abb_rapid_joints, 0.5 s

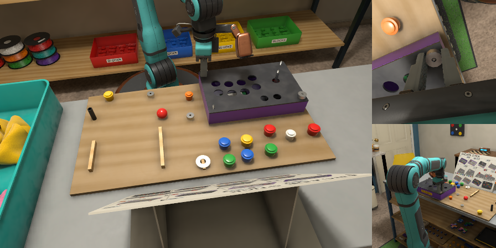R joints -3 -17 121 0 76 -56, 467 29 87, -1 0 -100, -86 51 1, 23. Camera 1074 -308 610, -61 25 -75, 45 89 -6
MoveAbsJ [-3.2,-16.9,121.4,0.5,76.1,-56.3], vmax, fine, tool0;
g_MoveTo 22.5;

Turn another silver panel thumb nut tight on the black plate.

MoveAbsJ [-3.3,-17.0,121.5,0.2,75.7,16.7], vmax, fine, tool0;
g_MoveTo 13.7;
